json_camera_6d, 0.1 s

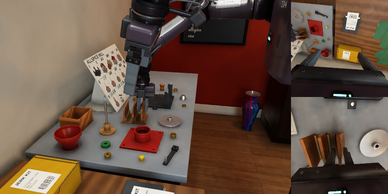R -12 56 1113, 1 92 40, 99 3 -11, 22. L -17 -50 509, -18 78 60, -23 56 -79, 110. Base. Camera 553, -1 -92 -40
{"right": {"position": [-0.012, 0.056, 1.113], "rotation": [0.117, -0.401, 0.909, 0.993, 0.034, -0.113], "gripper": 0.022}, "left": {"position": [-0.017, -0.050, 0.509], "rotation": [0.956, 0.284, -0.078, -0.231, 0.561, -0.795], "gripper": 0.110}, "base": [0.000, 0.000, 0.000]}

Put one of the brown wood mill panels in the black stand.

{"right": {"position": [-0.012, 0.056, 1.113], "rotation": [0.117, -0.394, 0.912, 0.993, 0.036, -0.111], "gripper": 0.000}, "left": {"position": [-0.017, -0.050, 0.509], "rotation": [0.956, 0.284, -0.078, -0.231, 0.561, -0.795], "gripper": 0.110}, "base": [0.000, 0.000, 0.000]}
